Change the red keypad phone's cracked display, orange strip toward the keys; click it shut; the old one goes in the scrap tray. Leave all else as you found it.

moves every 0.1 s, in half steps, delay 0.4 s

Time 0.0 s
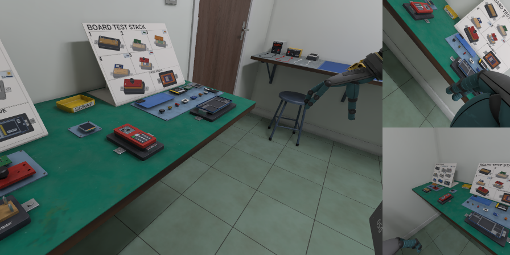C528 R592546373500600500414500552081t513490603i518589604m503590605e611460295

hold
B503500500
B511500498
R498500502 B522500496
B533499495
B543499493
B552498491
B560498490
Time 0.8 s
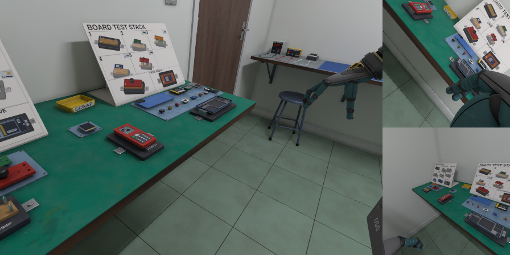C528 R590546374500600500415500552081t513490603i518589604m503590605e610460296

B566498490
B570499489
R498500500 B572498488
B573498488
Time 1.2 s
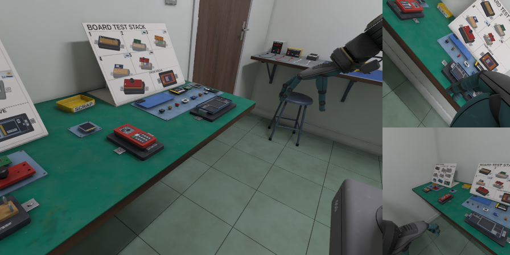C528 R577546385500600500416500554081t513490603i518589604m503590605e597460305

B571498489
B568498489
B563498490
B556499491
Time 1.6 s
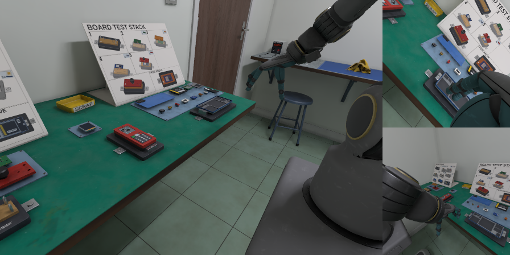C528 R556546402500600500418500557081t513490603i518589604m503590605e574460320

B547499492
B537499494
B527499496
B516500497
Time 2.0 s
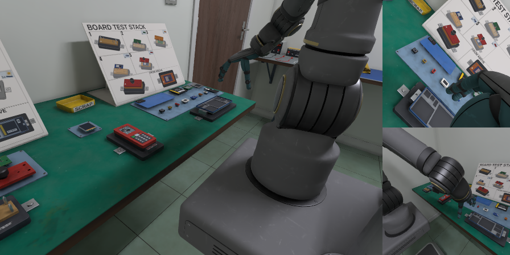C528 R537546419500600500419500559081t513490603i518589604m503590605e553460337

hold
hold
hold
hold
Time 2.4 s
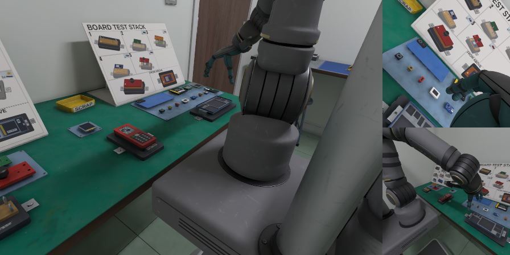C528 R528546428500600500420500560081t513490603i518589604m503590605e540460347

hold
R488502492500492500500
R476504481500482500500
R449508461500462500500
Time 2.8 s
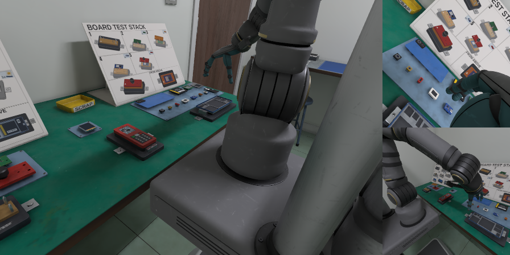C528 R528546428500600500420500560081t513490603i518589604m503590605e539460348

R427512444500444500500
R407516427500428500500
R397520417498420500500
R394520413498416500500
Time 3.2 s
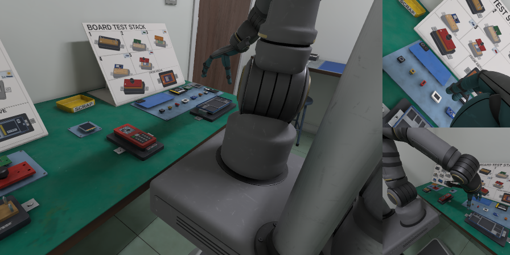C528 R525547426500600500417500556081t513490603i518589604m503590605e539460348

R392522412498416500500
R392522410498416500500
R392520410500416500500
R392520412500414500500
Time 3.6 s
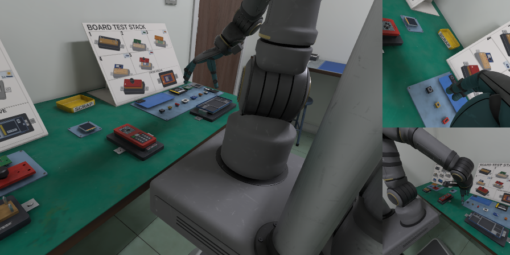C528 R511549415500600500402500520081t513490603i518589604m503590605e538460347

R392522412500414500500
R392524414498416500500
R397526417498422500500
R415522432498434502500
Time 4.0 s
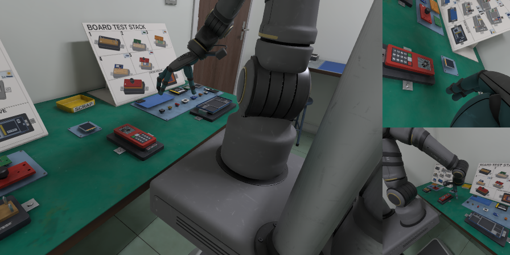C528 R493553401501600500404501473081t513490603i518589604m503590605e536460349

R436518448498450502500
R461510469498470502500
hold
hold
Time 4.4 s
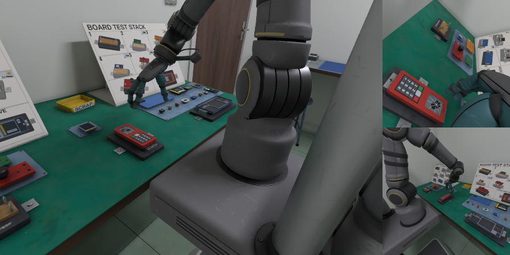C528 R476557387501600500426501432081t513490603i518589604m503590605e532462357

R500500500
hold
hold
hold
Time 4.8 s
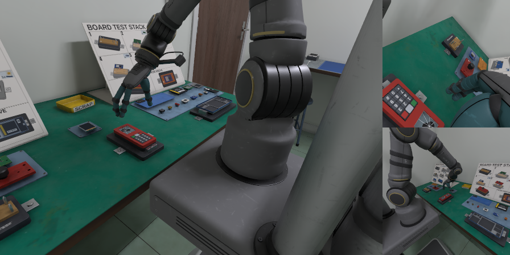C528 R469559381500600500440500420081t513490603i518589604m503590605e529464363

hold
R499500504
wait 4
R490500490500498500500t500505501i500495501m500494500
R478504482t500511501i500489501m500489500
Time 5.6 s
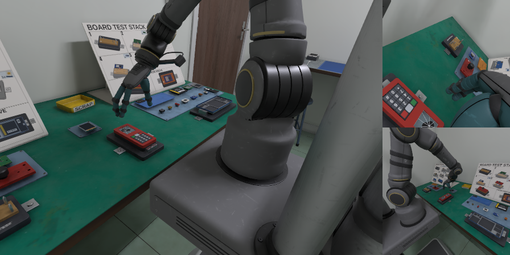C528 R469559382500600500439500420081t513490603i518589604m503590605e529464363

R473526479i500489501m500488500e492510522
R478548484500498500500t500506500i500495500m500495500
R488568490
R495572495t500509501i500495500m500497500
R498566498t500502500i500499500m500498500
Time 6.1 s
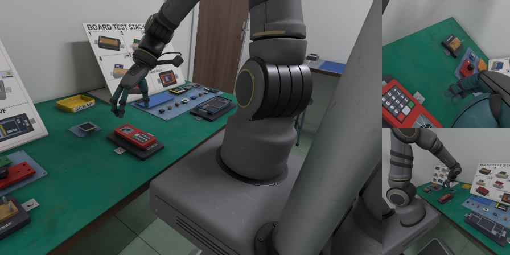C528 R467559380500600500440500420073t513497605i518581606m503582605e528464364

R500552500t500508500i500496500m500497500
R500532500t500497500i500501500m500499500
Rt500497500
hold
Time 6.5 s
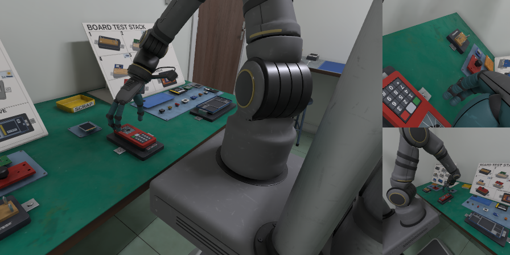C528 R465569378500600500441500419061t513503605i518576606m503578605e526468371

R500500502
hold
hold
Rt500504500i500495500m500494500
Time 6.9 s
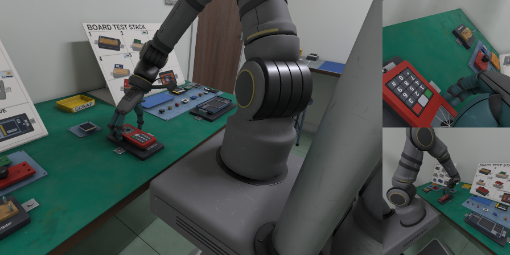C528 R465575378500600500441500419061t513503605i518576606m503576605e524471375

Rt500510500i500490500m500489500
Rt500510500i500489500m500488500
Rt500510500i500489500m500488500
Rt500505500i500502500m500501500
Rt501513498i500492499m500495498
Rt502530493i499481496m500490497
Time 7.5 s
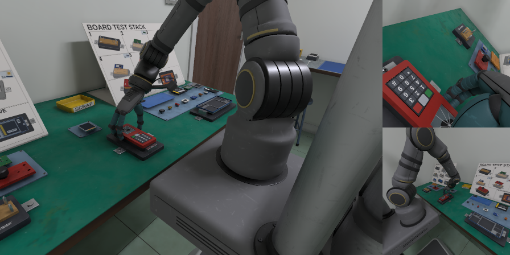C528 R465575378500600500441500419050t513507605i518570606m504570605e524471375

Rt504540486i499471492m500483495
hold
Rt504541485i500469491m501480495
Rm501481495
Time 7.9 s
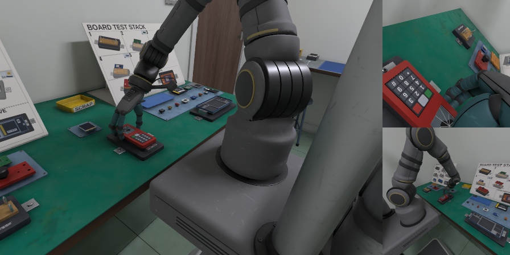C528 R465575378500600500441500419045t513512605i518569606m503569605e524471375

Rt504541484i499470491
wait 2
R500496502
R500492502
R500486502
R500484502
R500480500
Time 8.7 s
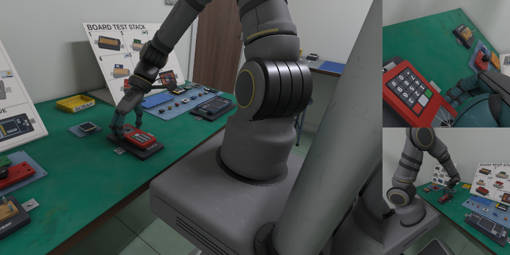C528 R465575378500600500441500419043t513512605i517568605m504568605e524471375

R500480500
R500484500
hold
hold
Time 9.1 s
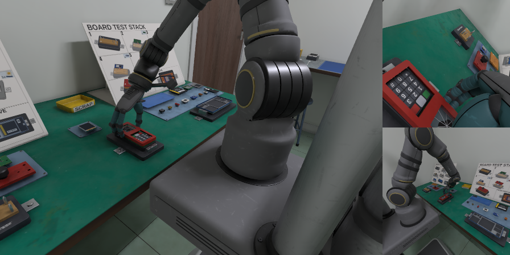C528 R465573378500600500441500419043t513512605i516567605m503568605e525470374

hold
R494496489t503539486i501473493m500483496
R486494472t502533490i501477495m500486497
R471494441t501528492i501480496m500487497
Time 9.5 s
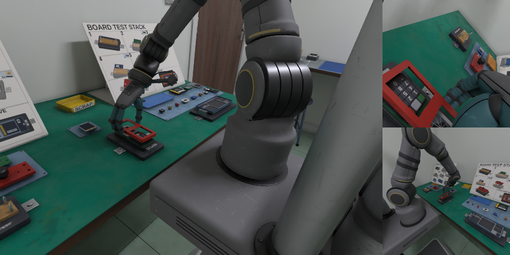C528 R465571378500600500441500420043t513512605i516567605m503568605e525469372

R458498413t501525494i499482497m500488497
R446500388t501523495i499484497m500489497
R442506379t501522496i499486498m500490498
R453528399500500500500t501521496i500487498m501491498
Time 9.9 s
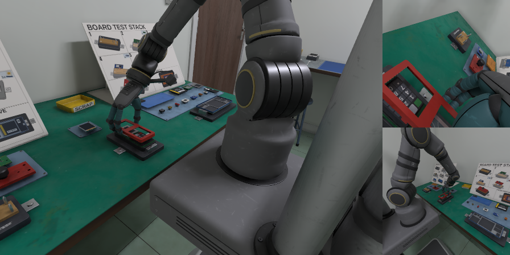C528 R464570376500600500441500419044t513511605i518567605m503568606e525469372

R467550429t501520496
R483558465t501520497i500488498m501492498
R493548485t501519497
R499528496
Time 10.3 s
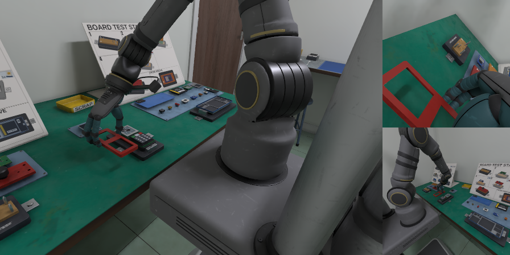C528 R455571359500600500441500419044t512510604i518567605m503567605e522468368

R500514500
R500504502t501519498i499490499m500493499
hold
hold
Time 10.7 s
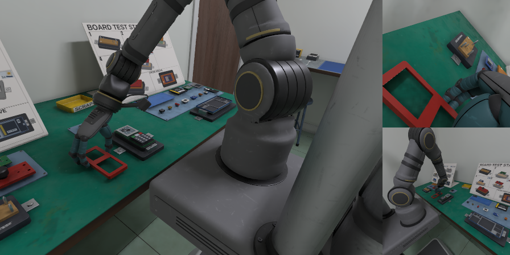C528 R452579352500600500441500419045t512509604i518566605m504567605e516472372

Rt501509499i500495499m500496499
R500502502t500499500i500499500m500499500
Ri500501500m500501500
R500500500t500499500i500502500m500502500
R500490500t500499500i500502500m500503500
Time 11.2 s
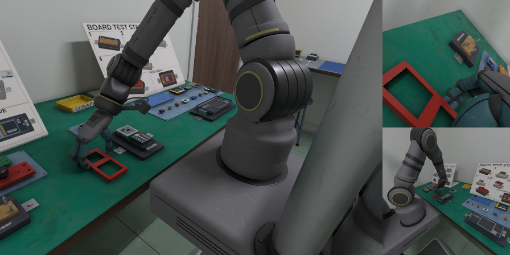C528 R452580352500600500441500419045t512510605i518567605m504567605e515473373

R500474502t500498500i500503500m500504500
R503450514t500492500i500508500m500508500
R509434533t500488500i500513500m500513500
R518444570t500488499m500514500
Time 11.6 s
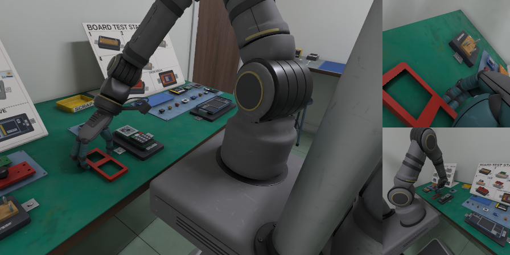C528 R452580352500600500441500419048t512507605i518568605m504568605e515473374

R527466603t500492500i500510500
R532486624
R534496626
R528500607
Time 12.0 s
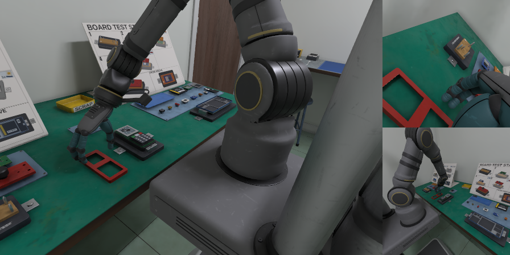C528 R452574354500600500441500419063t512501605i518576606m504576605e518470370

R523500581
R514500548
hold
hold
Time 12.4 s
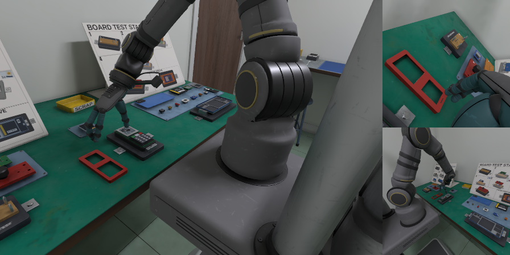C528 R457569371500600500441500419080t512493604i518586605m504586605e522469371

hold
hold
hold
hold
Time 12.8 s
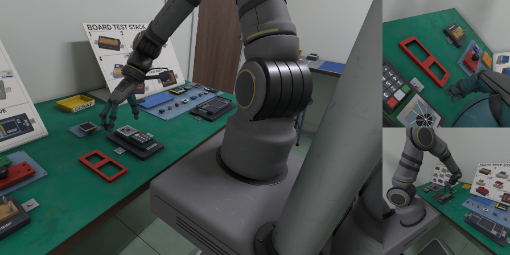C528 R460570381500600500441500419080t512493604i518586605m504586605e524471375

hold
R498500498
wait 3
R500498502
hold
Rm500499500
